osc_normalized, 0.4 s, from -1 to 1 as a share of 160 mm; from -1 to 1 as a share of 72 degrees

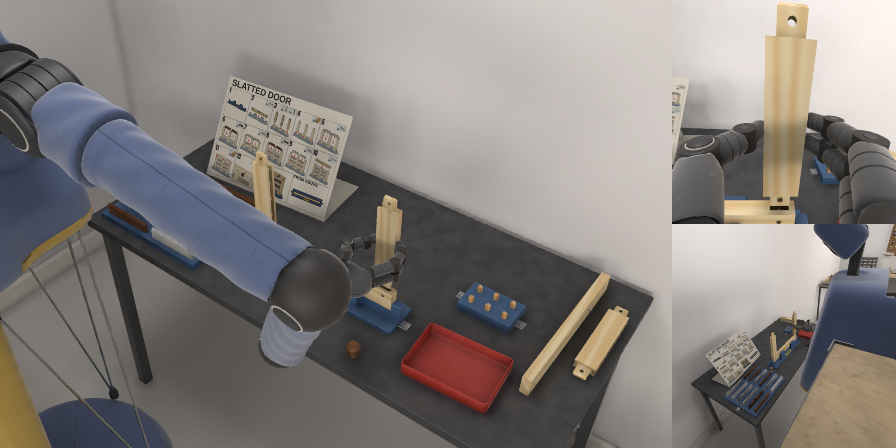R 577 -611 211, 100 -4 0, -4 -100 0, 42, tips 0 -32 176, 15 33 178, -15 33 178. Base. Camera -500 -1289 1331, 61 46 -64, 61 -79 0

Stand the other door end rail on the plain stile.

[0.005, -0.004, -0.013, 0.000, 0.000, -0.007, 0.64, 0.000, 0.000, 0.000, 0.000, 0.000, 0.000, 0.000, 0.000, 0.000, 0.000, 0.000, 0.000]
